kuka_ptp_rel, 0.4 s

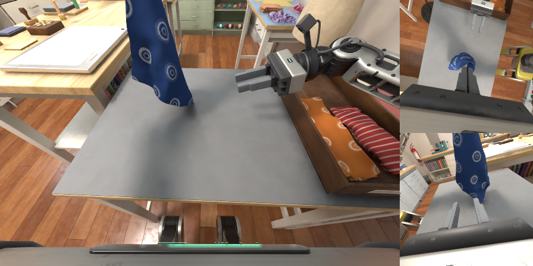R joints 67 61 -68 104 -37 52 -69, 436 -105 141, 2 95 -31, 100 -3 0, 34. L joints 127 24 -89 53 -50 108 -48, 476 121 377, -2 -40 -92, -100 4 0, 2. Torso joints 286. Base. Head 0 53. Camera 114 0 351, 61 0 -80, 0 -100 0

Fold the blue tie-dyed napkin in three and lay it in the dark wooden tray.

L: PTP_REL {A1 1.33, A2 -0.65, A3 1.09, A4 0.98, A5 1.37, A6 -0.35, A7 3.20}
L: GRIP(0.0)
